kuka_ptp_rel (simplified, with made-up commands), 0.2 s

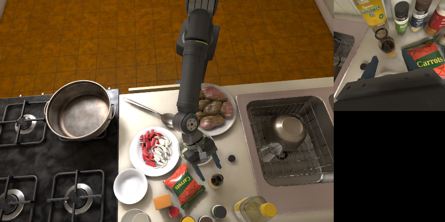R joints -6 47 70 55 39 99, 752 196 973, 48 57 -67, 77 -64 0, 68. Camera 929 104 1830, -40 -14 -91, -27 96 -3

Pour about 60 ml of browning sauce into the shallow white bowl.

PTP_REL {A1 -1.51, A2 2.79, A3 -3.24, A4 -0.90, A5 -0.86, A6 1.95}
GRIP(60.0)
